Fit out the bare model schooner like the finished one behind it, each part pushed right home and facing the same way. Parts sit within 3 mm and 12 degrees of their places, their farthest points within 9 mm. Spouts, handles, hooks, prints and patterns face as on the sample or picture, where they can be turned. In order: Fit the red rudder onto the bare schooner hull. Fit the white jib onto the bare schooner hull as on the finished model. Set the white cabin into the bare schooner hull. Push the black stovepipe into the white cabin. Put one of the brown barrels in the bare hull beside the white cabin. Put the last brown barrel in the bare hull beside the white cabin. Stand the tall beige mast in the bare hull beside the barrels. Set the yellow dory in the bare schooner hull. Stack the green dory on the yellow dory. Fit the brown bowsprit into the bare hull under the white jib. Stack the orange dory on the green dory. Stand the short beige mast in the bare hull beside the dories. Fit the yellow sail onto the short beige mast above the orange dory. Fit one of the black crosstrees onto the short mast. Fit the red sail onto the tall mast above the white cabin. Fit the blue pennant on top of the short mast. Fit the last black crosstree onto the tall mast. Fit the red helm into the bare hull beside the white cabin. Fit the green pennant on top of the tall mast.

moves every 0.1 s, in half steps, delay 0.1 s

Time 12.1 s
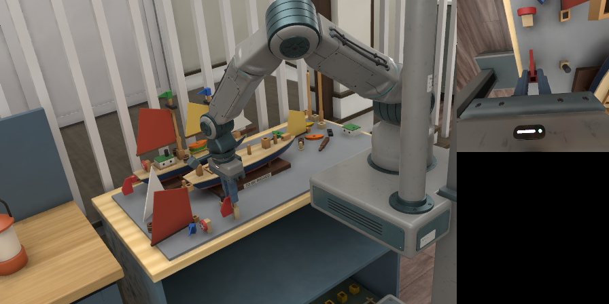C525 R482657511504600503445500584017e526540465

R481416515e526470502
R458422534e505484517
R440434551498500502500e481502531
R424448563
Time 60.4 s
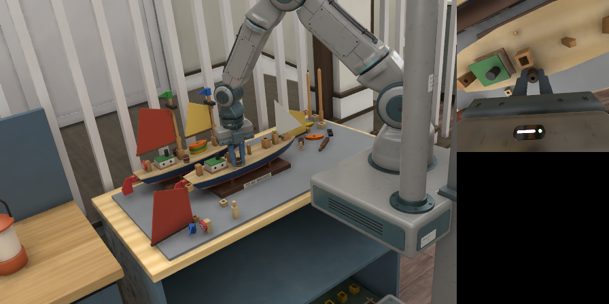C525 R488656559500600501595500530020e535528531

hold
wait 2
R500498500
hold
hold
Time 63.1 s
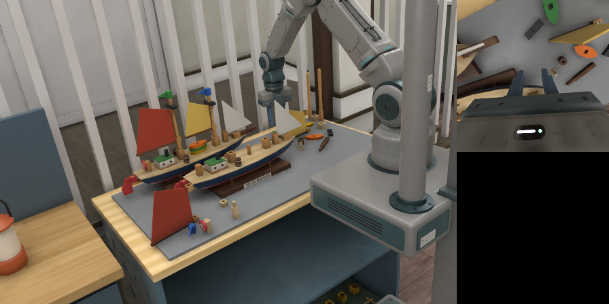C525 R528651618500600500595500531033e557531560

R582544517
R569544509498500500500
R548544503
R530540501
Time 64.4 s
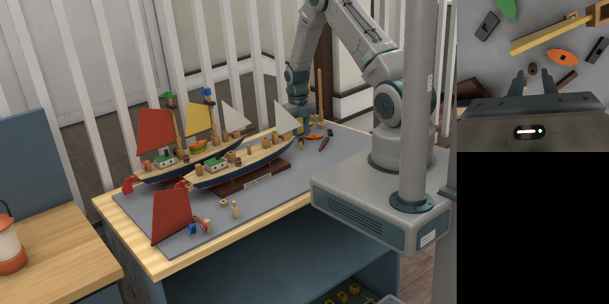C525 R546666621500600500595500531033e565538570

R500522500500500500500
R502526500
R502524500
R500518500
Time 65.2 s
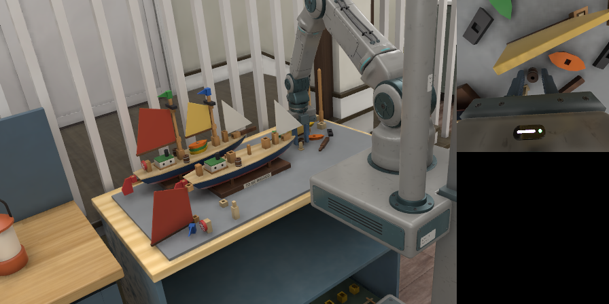C525 R546673621500600500595500531033e564542573

R498500500500500500467
hold
R500500500
hold
hold
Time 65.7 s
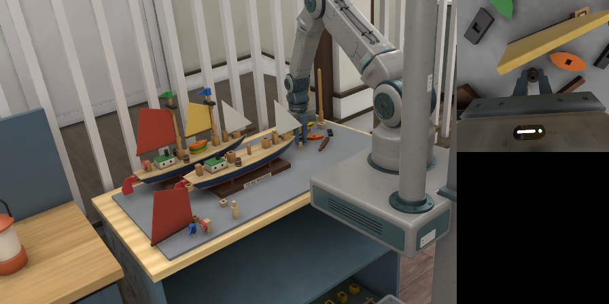C525 R546673621500600500595500531019e563542573

hold
R500490500
R500476500
R498454500
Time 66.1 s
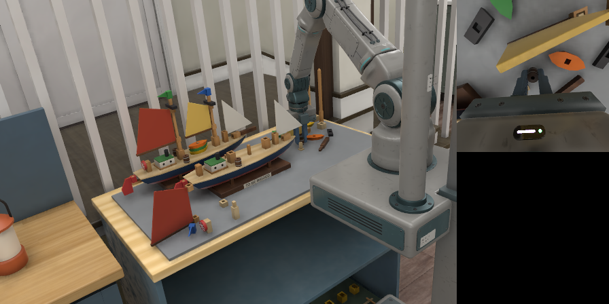C525 R546672621500600500595500531019e564542573

R494434497
R485414490
R476402482
R463402474
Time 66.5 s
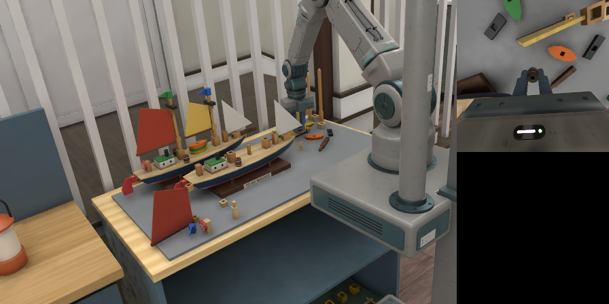C525 R544658620500600500595500531019e565534566

R451408466
R436422458
R427434450
R417450445
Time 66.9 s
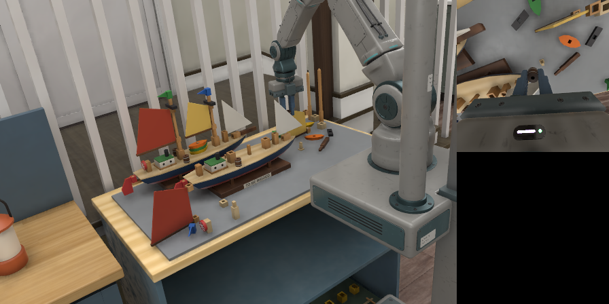C525 R534640612500600500595500531019e564524554

R414462442
R410474440
R408484439500500500500
R408494437
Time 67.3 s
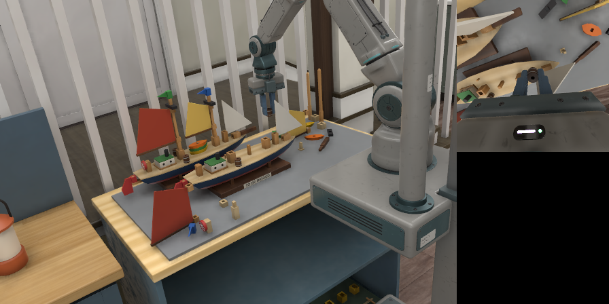C525 R516633601501600500595499531019e559520545

R408502437
R408512437
R410520440e455520489
R412530442
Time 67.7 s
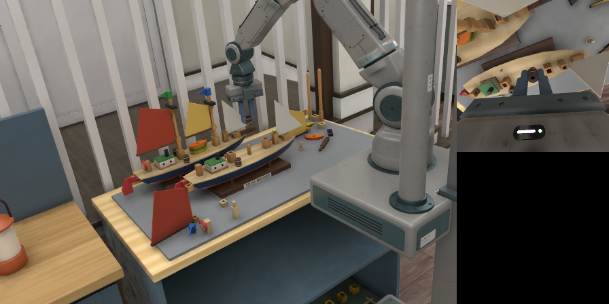C525 R498634588501600500595499531019e550522540

R417536445
R430544453
R445546461
R463546476
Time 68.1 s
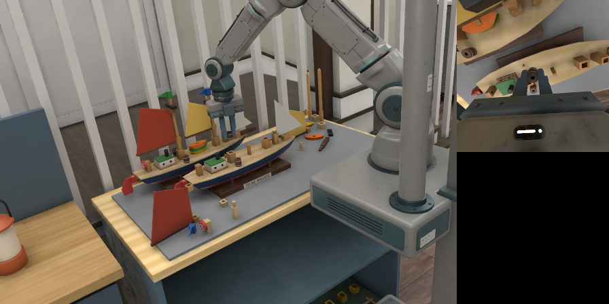C525 R482642577501600500595499531019e540527538

R478542486
R491532495
R496520497
R500510500
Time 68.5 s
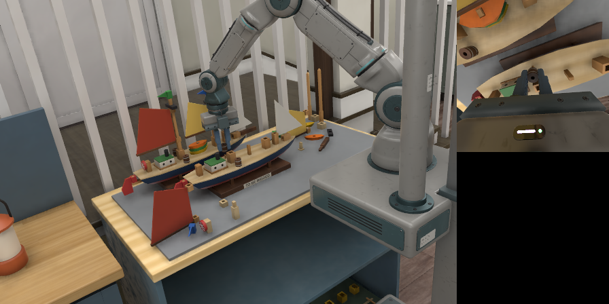C525 R478649575501600500595499531019e534533538

hold
hold
hold
R502504500500494500500
R502512500500490500500
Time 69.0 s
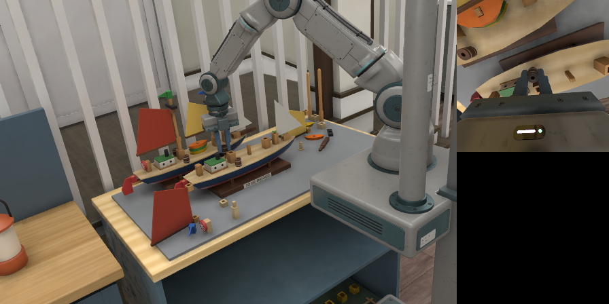C525 R478650575500600500595500531019e534533539

R502518500500492500500
R500520500
R500514500500504500500
R500510500500510500500
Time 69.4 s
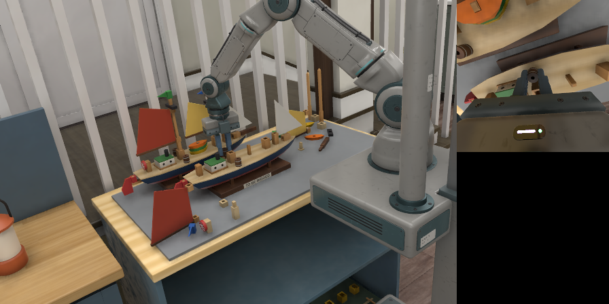C525 R478653575500600500594500535019e533535540

R500506500
hold
R500506500500502498500
hold
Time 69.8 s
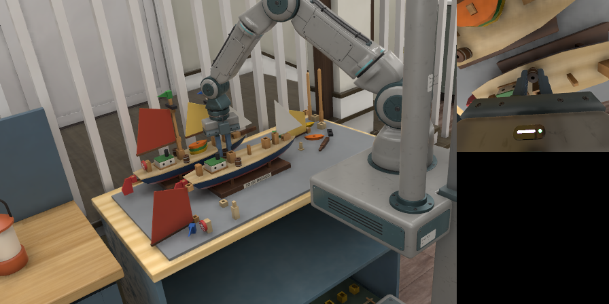C525 R478654575500600500595500531019e532535540

hold
hold
R500508500
R500512500
R500518500
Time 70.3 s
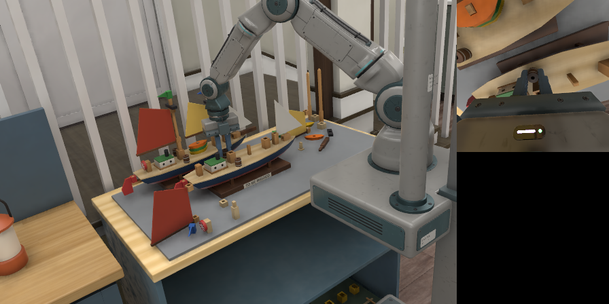C525 R478654575501600501595499531019e532535539

R500522500
R500518500
hold
R500514500500500500500
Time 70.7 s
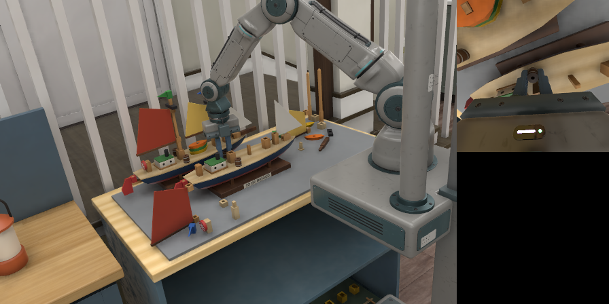C525 R478655575501600501595499531019e531536540

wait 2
R502506500
R502502500502500500510
R502500500
hold
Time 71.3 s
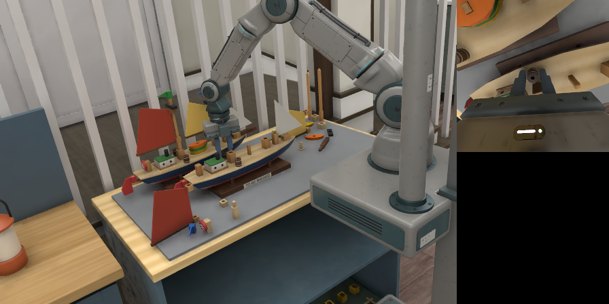C525 R478656575500600501595499531029e532536540

hold
hold
R500500500
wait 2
R500490500
R500476500
R504454503
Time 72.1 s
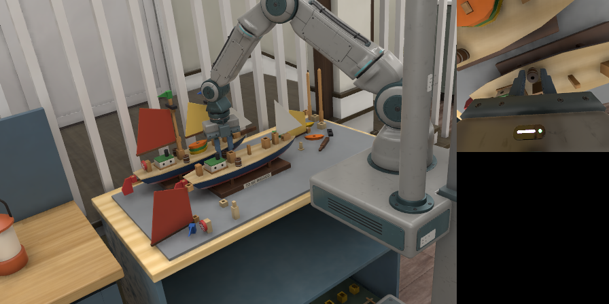C525 R478655575500600502595499531029e532535539

R509438507
R529430525500498500500
R548432544500496500500
R566438559500496500500
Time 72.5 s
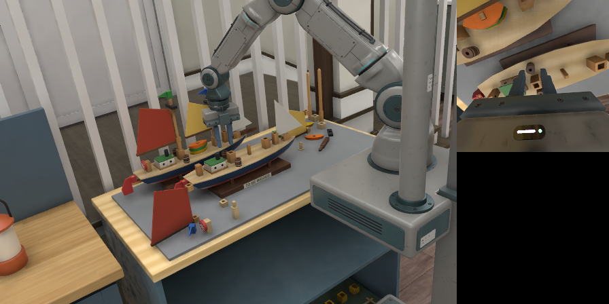C525 R480644576500600502595499531029e537530537

R571442564500496500493
R575448566500496500500
R577452568498494498500
R578456571498494498500
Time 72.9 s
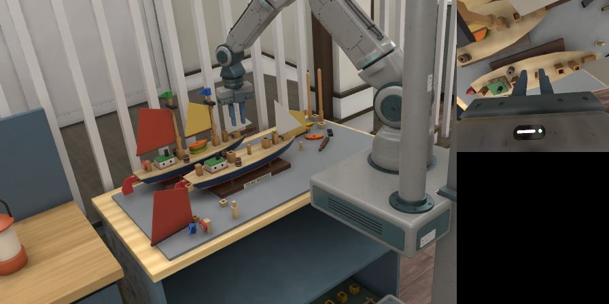C525 R494632589500600502594500534022e548523540

R576460570500494500500
R578462571500492500500
R578462571500492500500
R578464571500492500500
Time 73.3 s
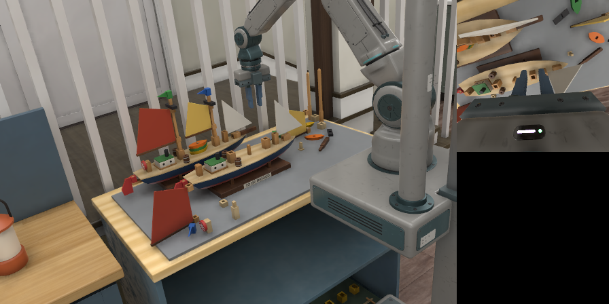C525 R510624603500600501592499538022e558520544

R580466571500492500500
R580468571500490500500
R580470573498490498500
R580472571498490498500
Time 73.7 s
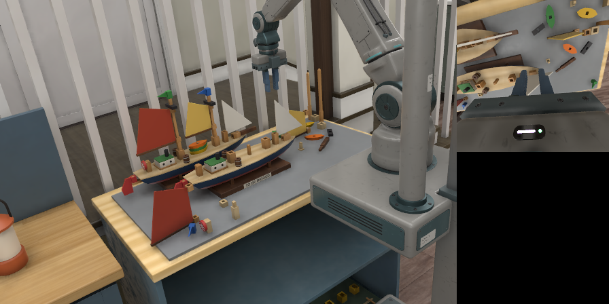C525 R526616617500600501590500544022e566519548

R582472573500492500500
R582474573500492500500
R582476573500494500500
R582480573500494500500
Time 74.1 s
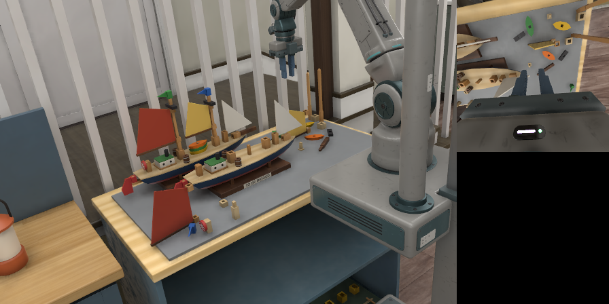C525 R542611632500600500587500550022e572521555

R582482573500494500500
R582486573500494500500
R578492571
R571500564500498500500
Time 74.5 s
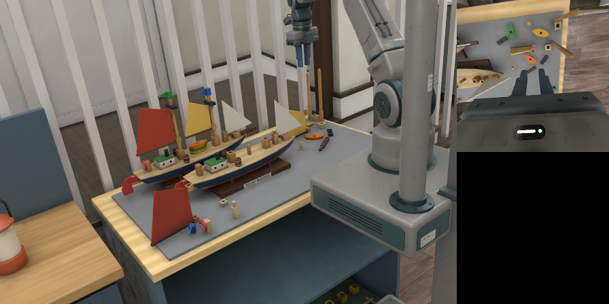C525 R559607647500600500585500553022e578527564

R563508554500498500500
R544520541502496498500
R528526527
R512524512
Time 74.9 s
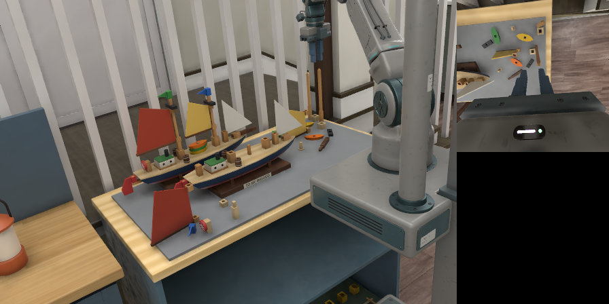C525 R571608658500600499584500555022e583535572

R505518505500500500500
hold
R500504500
hold
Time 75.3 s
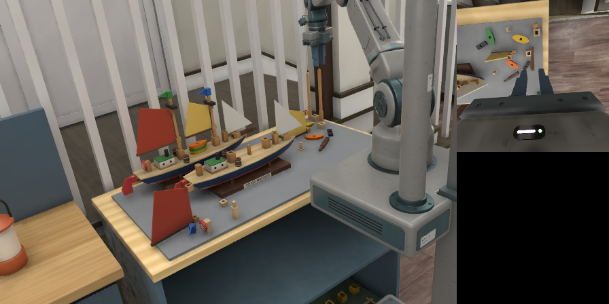C525 R573612660501600500583500555022e583537574

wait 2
R498504500
R498508500
R498520500
R500530500
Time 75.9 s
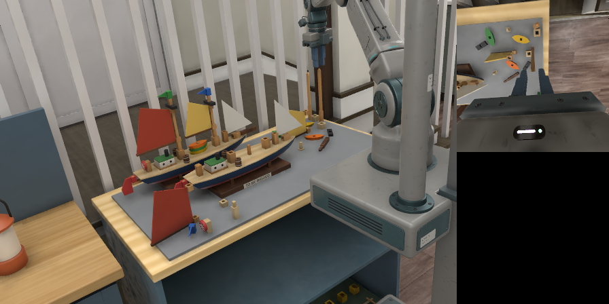C525 R573614660501600500583499555022e583537574

R500536500
R500536500
R500536500
R500534500
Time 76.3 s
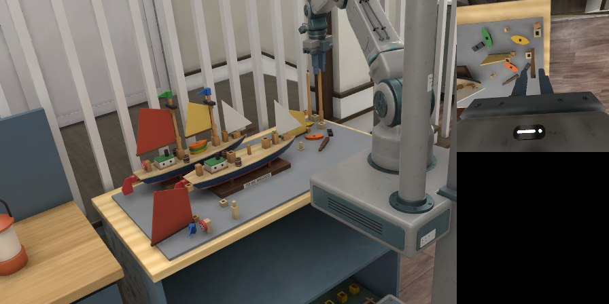C525 R573621660501600500583500555022e583538575

R500534500
R500532500
R500526500
R500514500
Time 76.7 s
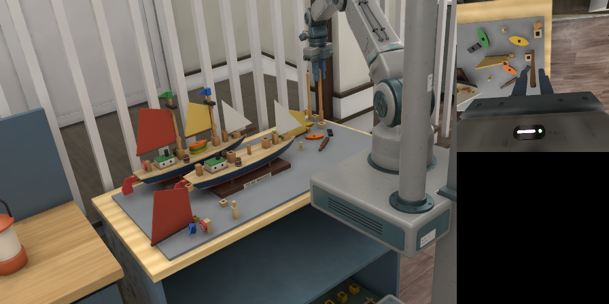C525 R573627660501600500583500555022e583540577

hold
hold
R500500500500500500478
hold
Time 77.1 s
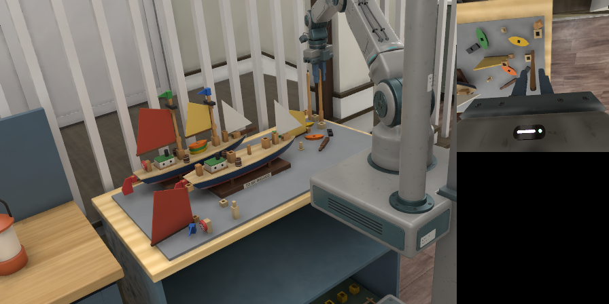C525 R573628660501600500583500555021e583541577

hold
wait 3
R500490500
R498478500
R482458497
